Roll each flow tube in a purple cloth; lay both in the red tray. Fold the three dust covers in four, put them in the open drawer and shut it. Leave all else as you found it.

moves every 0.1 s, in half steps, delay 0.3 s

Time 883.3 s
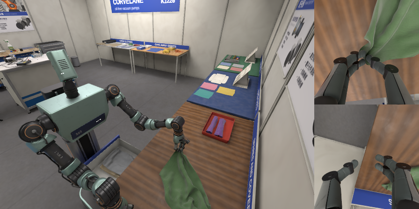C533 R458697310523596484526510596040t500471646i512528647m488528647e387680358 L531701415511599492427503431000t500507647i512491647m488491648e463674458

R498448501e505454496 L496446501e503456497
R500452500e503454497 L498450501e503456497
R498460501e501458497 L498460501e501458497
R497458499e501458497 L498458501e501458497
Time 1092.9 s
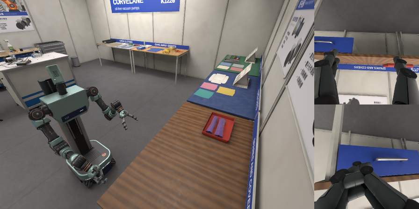C533 R401743386576561477529500596000t500501631i512468560m488468559e296727443 L432713500563564456557500582126t500575646i512426646m488426647e359735564

R438478533501502504500i500530467
R435478532502504506500
R440478532502504506500
R445480530502504506500
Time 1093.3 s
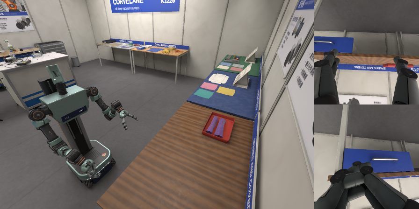C533 R388738393573564475532500595000t500501631i512468560m488468559e287733449 L432713500563564456557500582126t500574645i512426646m488426647e359735563

R466488518
hold
hold
hold
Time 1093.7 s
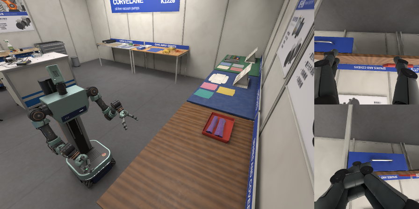C533 R375734399570567474535500594000t500501631i512468560m488468559e280737454 L432713500563564456557500582126t500574645i512426646m488426647e359735563

hold
hold
R500498500
Rm500529467
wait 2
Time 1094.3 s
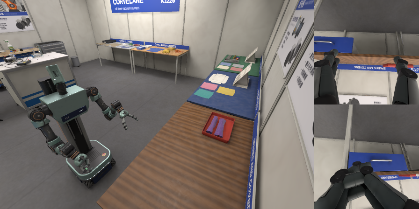C533 R375734399570567474535500594000t500501631i512468560m488468559e279737454 L432713500563564456557500582126t500575645i512426646m488426647e359735563

Rt500497501i500523468m500522469
Rt500488508i500508482m500510482
Rt500469514i500494524m500494524
Rt500443513i500516572m500515572
Rt500432504i500573595m500571596
Rt500453499i500613582m500605586
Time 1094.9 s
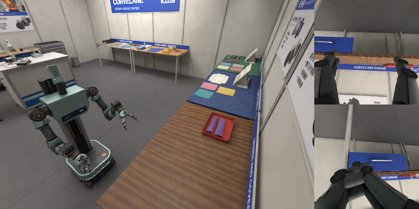C533 R375734399570567474535500594000t500499633i512468560m488468560e279737454 L432713500563564456557500582126t500575645i512426646m488426647e359735563

Rt500465493m500611579
Rt500473491
Rt500473490i500617577
Rt500476491i500617578m500611580
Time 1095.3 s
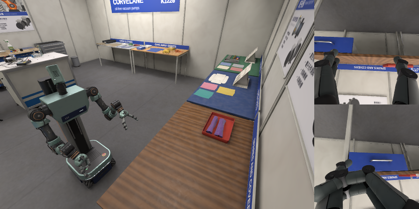C533 R375734399570567474535500594000t500452651i512457571m488456571e280737454 L432713500563564456557500582126t500575645i512426646m488426647e359735563

hold
Rt500476491
Rt500475490
Rm500612581
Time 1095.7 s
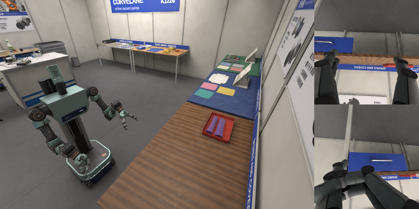C533 R375734399570567474535500594000t500447650i512455570m488455570e280737454 L432713500563564456557500582126t500575645i512426646m488426647e359735563

Ri500618579
Rt500477490i500618579m500612581
Rm500611581
Rt500478491i500617579
Rt500478491
hold
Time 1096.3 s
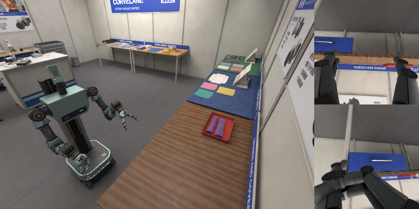C533 R375734399570567474535500594000t500445648i512454569m488454570e280737454 L432713500563564456557500582126t500575645i512426646m488426647e359735563

hold
hold
Rt500478491
hold
Rm500611582
Rt500478491
hold
Rt500478491i500618580
Rt500478491
Rt500479491i500618580
Rt500478491
Rt500479492i500618580
Rt500477492
Rt500475491
Rt500477492
Rt500477492
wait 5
Rt500480493i500594587m500599586
Rt500475492i500536571m500541574
Rt500472491i500505530m500506534
Ri500502518m500502518
Rt500474492i500502518m500502518
Rt500480494i500501518m500501518
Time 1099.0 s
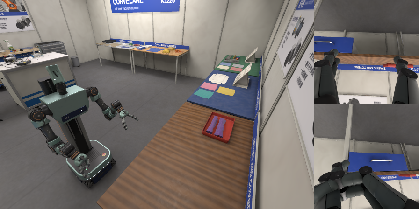C533 R375734399570567474535500594000t500449647i512452569m488452570e280737454 L432713500563564456557500582126t500575645i512426646m488426647e359735563

Rt500483494i500500517m500500517
Rt500484494
Rt500484493i500500517m500500517
Rt500485493i500500517m500500517
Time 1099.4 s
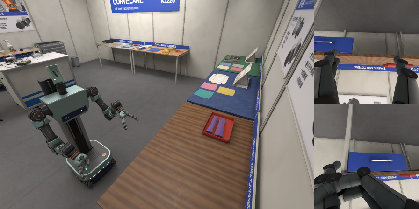C533 R375734399570567474535500594006t500428643i512452564m488451564e280737454 L432713500563564456557500582126t500575645i512426646m488426647e359735563

Rt500488494
Ri500500516
Rt500493497i500505507m500505507
Rt500495497i500500516m500500516
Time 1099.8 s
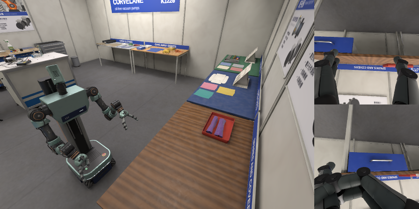C533 R375734399570567474535500594019t500416639i512452564m488451564e280737454 L432713500563564456557500582126t500575645i512426646m488426647e359735563

Ri500500516m500500516
Rm500500516
Rm500500516
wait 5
Rt500494496i500502520m500502520
Rt500492494i500519561m500520561
Rt500489490i500567588m500567588
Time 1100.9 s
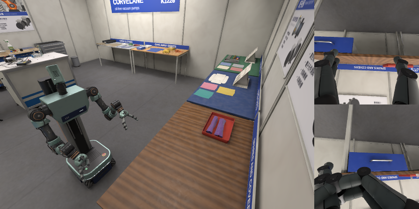C533 R375734399570567474535500594023t500413639i512453563m488453563e280737454 L432713500563564456557500582126t500575645i512426646m488426647e359735563

Ri500626581m500626581
Rt500479483i500644569m500644569
Rt500477482i500645568m500645568
Rt500477482
Rt500478482i500644568m500644568
Rt500478481
hold
Rt500478482
Rt500478482
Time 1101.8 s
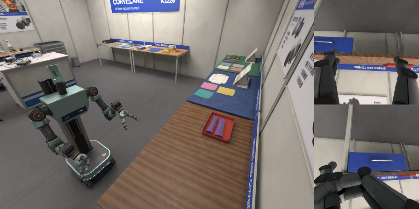C533 R375734399570567474535500594013t500420641i512451566m488451567e279737454 L432713500563564456557500582126t500575645i512426646m488426647e359735563

hold
Rt500478482
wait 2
Rt500479483i500645570
Rt500483486
Rt500479482
hold
Rt500481484
Rt500480484
Rt500481485m500645570
Rt500478484
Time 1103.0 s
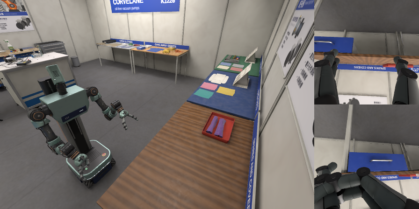C533 R375734399570567474535500594006t500426636i512449566m488449566e280737454 L432713500563564456557500582126t500575645i512426646m488426647e359735563

Rt500480485
Rt500478484
Rt500480486
Rt500477484
Rt500480485
Rt500478483
Rt500480485
Rt500477483
Rt500479485
Rt500477483
Rt500480485
Rt500478483
Rt500480485
Rt500477484
Rt500479486
Rt500477484
Rt500480485
Rt500478483
Rt500480485
Rt500477484
Rt500479486
Rt500478484
Rt500480485
Rt500478484
Rt500480486
Rt500476485i500646569
Rt500476486i500589589m500590589
Rt500476486i500535569m500536569
Rt500477486i500507525m500507525
Rt500478486i500505507m500505507
Rt500479487i500506507m500506507
Ri500505507m500505507
Rt500488492i500505507m500505507
Ri500505507m500505507
Rt500491493i500505506m500505506
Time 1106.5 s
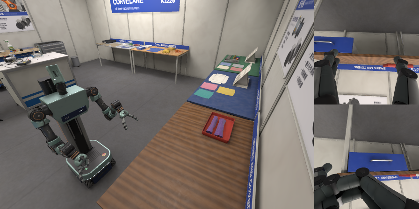C533 R375734399570567474535500594023t500412634i512452560m488452561e280737454 L432713500563564456557500582126t500575645i512426646m488426647e359735563

Ri500505506m500505506
Rt500492495i500505506m500505506
Rt500492495i500505506m500505506
Rt500494497i500505506m500505506
Rt500503504i500505506m500505506
Rt500513509
Rt500508505i500505506m500505506
Rt500507504i500505505m500505505
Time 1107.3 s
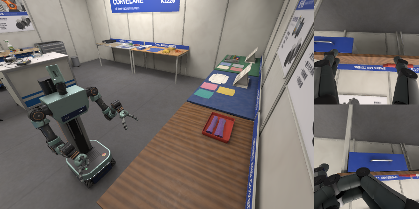C533 R375734399570567474535500594030t500407634i512454560m488454560e280737454 L432713500563564456557500582126t500575645i512426646m488426647e359735563

Rt500522508i500506505m500506505
Rt500524508i500506505m500506505
Rt500525507i500505506m500506506
Rt500528503i500504507m500505507
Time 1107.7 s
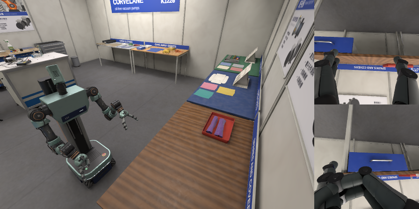C533 R375734399570567474535500594017t500423644i512457563m488457563e280737454 L432713500563564456557500582126t500575645i512426646m488426647e359735563

Rt500528501i500504508m500504508
Rt500528499i500503509m500503509
Rt500526497i500503510m500503510
Rt500524496i500502511m500502511
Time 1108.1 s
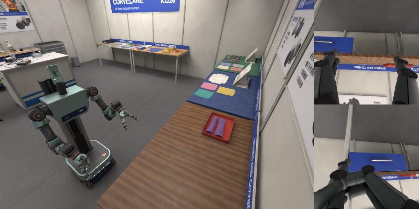C533 R375734399570567474535500594000t500457654i512462565m488462565e280737454 L432713500563564456557500582126t500575645i512426646m488426647e359735563

Rt500519496i500500514m500500514
Rt500515496i500500514m500501514
Rt500513496i500501514m500501514
Rt500513496m500501515
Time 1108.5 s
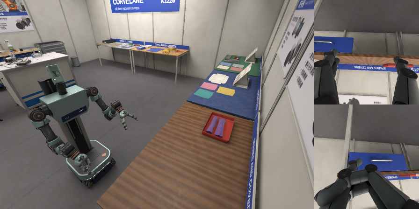C533 R375734399570567474535500594000t500483653i512466567m488466567e280737454 L432713500563564456557500582126t500575645i512426646m488426647e359735563

Rt500512496i500501515
Rt500512496
Rt500511496
Rt500511496
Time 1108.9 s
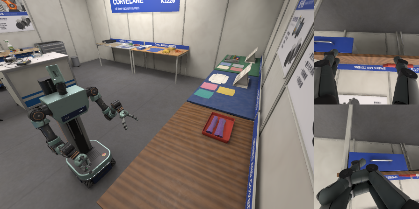C533 R375734399570567474535500594000t500490651i512466568m488466568e280737454 L432713500563564456557500582126t500575645i512426646m488426647e359735563

Rt500511496
Rt500511496
Rt500510496
Rt500510496
Rt500510496
Rt500510496
Rt500510495
hold
Rt500510495
Rt500510495
hold
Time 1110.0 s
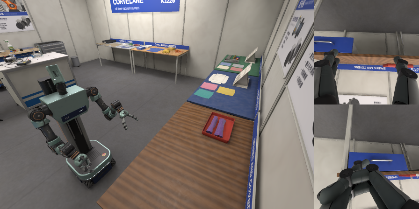C533 R375734399570567474535500594000t500500646i512466568m488466568e279737454 L432713500563564456557500582126t500575645i512426646m488426647e359735563

Rt500510495
hold
Rt500509495
Rt500509495
Rt500509495
Rt500509495
Rt500509495
Rt500509494
hold
Rt500509494
Rt500509494
Rt500509494
Rt500509494
Rt500509494
Rt500508494
Rt500508494
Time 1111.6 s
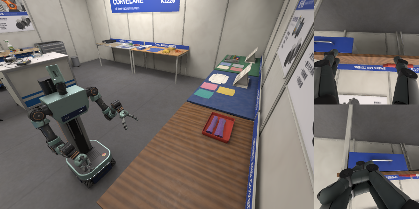C533 R375734399570567474535500594000t500509635i512466568m488466568e280737454 L432713500563564456557500582126t500575645i512426646m488426647e359735563

Rt500508494
Rt500508494
Rt500508493
hold
Rt500508493
Rt500508493
Rt500508493
Rt500507493
Ri500501511m500501511
Rt500507498i500498515m500498515
Rt500513499i500497539m500497539
Rt500523502i500512570m500512570
Rt500526499i500535584m500536584
Rt500529490i500543575
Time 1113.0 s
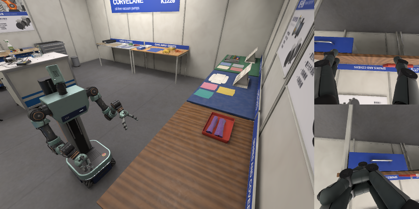C533 R375734399570567474535500594000t500514626i512467568m488466568e280737454 L432713500563564456557500582126t500575645i512426646m488426647e359735563

Rt500535481i500556571m500551569
Rt500541476m500559568
Rt500540476i500560567
Rt500539476m500562564
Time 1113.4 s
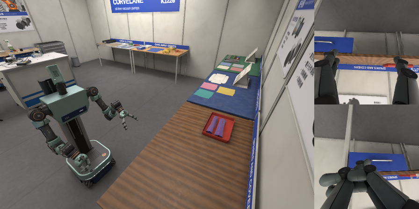C533 R375734399570567474535500594000t500499649i512450588m488449588e280737454 L432713500563564456557500582126t500575645i512426646m488426647e359735563

Rt500537476i500563564m500563563
Rt500533479
Rt500532479m500566560
Rt500532478i500568556
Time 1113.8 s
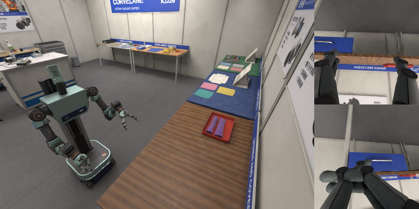C533 R375734399570567474535500594000t500503646i512445593m488445594e280737454 L432713500563564456557500582126t500575645i512426646m488426647e359735563

Rt500528481i500562547
Rt500517487i500557537m500557539
Rt500508493m500542521
Ri500540521
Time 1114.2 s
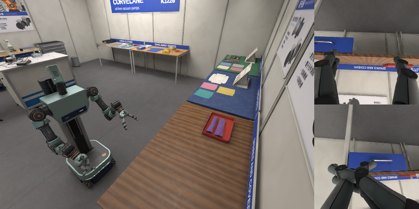C533 R375734399570567474535500594000t500518636i512448618m488449617e280737454 L432713500563564456557500582126t500575645i512426646m488426647e359735563

Rt500507494
hold
Rt500508493m500537517
Rt500508493m500536516
Rt500508493
Rm500534515
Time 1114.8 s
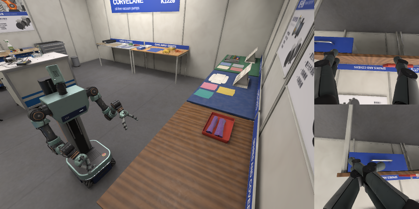C533 R375734399570567474535500594000t500530631i512469638m488471640e280737454 L432713500563564456557500582126t500575645i512426646m488426647e359735563

Rt500510492
Rt500509493
Rt500510492i500534516m500532514
Rm500532514
hold
Rt500512490i500533515m500532516
Rt500512491m500532516
Ri500533516m500531516
Ri500532516m500531515
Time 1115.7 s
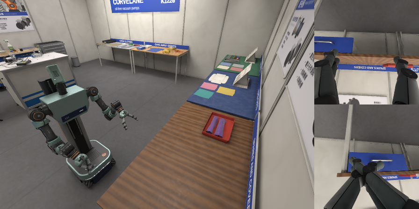C533 R375734399570567474535500594000t500529634i512470639m488469638e280737454 L432713500563564456557500582126t500575645i512426646m488426647e359735563

Ri500531516
Rt500514489i500531516m500529513
Ri500530516m500532513
Ri500530515
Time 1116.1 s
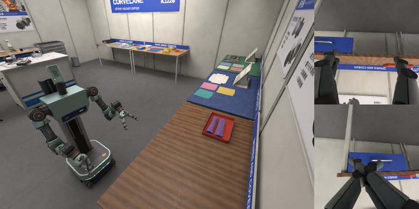C533 R375734399570567474535500594000t500528636i512469638m488475642e280737454 L432713500563564456557500582126t500575645i512426646m488426647e359735563

Ri500529513m500531513
Rt500515489i500529513m500531513
Rt500514490i500527512
Rt500513490i500530512
Rt500515489i500526511
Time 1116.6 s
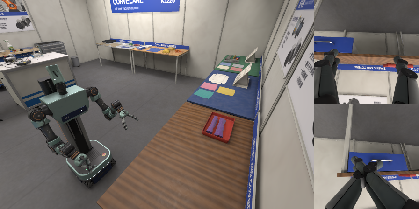C533 R375734399570567474535500594000t500528638i512475643m488476643e280737454 L432713500563564456557500582126t500575645i512426646m488426647e359735563

Rt500515489m500526510
Ri500526511m500530511
Ri500524510m500520508
Rt500513490i500530512m500527510
Rt500487504i500545514m500548513
Rt500453511i500576512m500572511
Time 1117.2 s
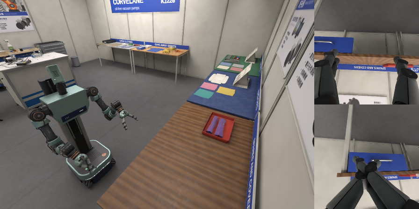C533 R375734399570567474535500594000t500524642i512476643m488480645e280737454 L432713500563564456557500582126t500575645i512426646m488426647e359735563

Rt500418507i500590508m500585507
Rt500405506i500595506m500591505
Rt500408513i500585507m500586506
Rt500407515i500590507m500584508
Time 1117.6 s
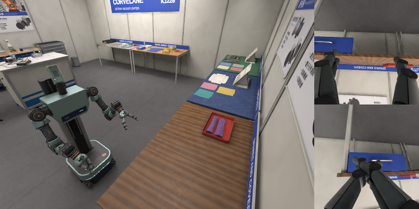C533 R375734399570567474535500594000t500527635i512481643m488482644e280737454 L432713500563564456557500582126t500575645i512426646m488426647e359735563

Rt500407516i500584509m500581509
Rt500399514i500585509m500589507
Rt500400515i500587510m500585509
Rt500404516i500587509m500585508
Rt500398514i500588509m500585508
Rt500403516i500585508
Ri500591505m500583507
Rt500402516i500588504m500583506
Rt500403516i500586504m500584506
Rt500400516i500581500m500583507
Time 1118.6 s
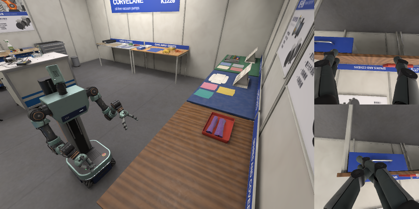C533 R375734399570567474535500594000t500530628i512485644m488485644e280737454 L432713500563564456557500582126t500575645i512426646m488426647e359735563

Rt500404516i500560493m500584505
Rt500401516m500569498
Rt500402517i500560492m500555494
Rt500396516
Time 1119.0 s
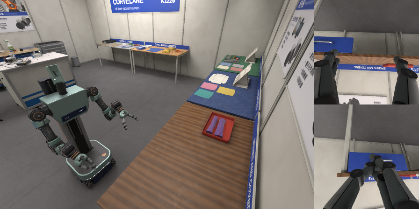C533 R375734399570567474535500594000t500529627i512515655m488515655e280737454 L432713500563564456557500582126t500575645i512426646m488426647e359735563

Rt500401518i500560491m500554493
Rt500395516m500555493
Rt500399518m500555493
Rt500400519i500560492
Rt500397519i500559492m500556493
Ri500561493m500555494
Rt500396520i500560493m500554494
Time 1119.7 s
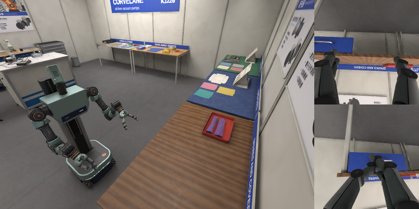C533 R375734399570567474535500594000t500531627i512515654m488515654e280737454 L432713500563564456557500582126t500575645i512426646m488426647e359735563

Rt500396521i500556495
Rt500393520i500555495m500552495
Rt500389517i500561492m500561492
Rt500388515i500555494m500556494
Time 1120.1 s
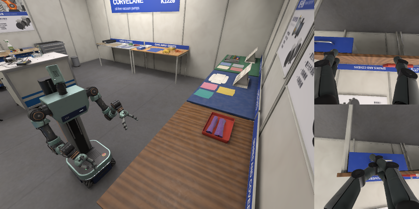C533 R375734399570567474535500594000t500533628i512515652m488515652e280737454 L432713500563564456557500582126t500575645i512426646m488426647e359735563

Rt500414502i500543492m500538494
Rt500478493i500516495m500516495
Rt500490496i500507498m500508498
hold
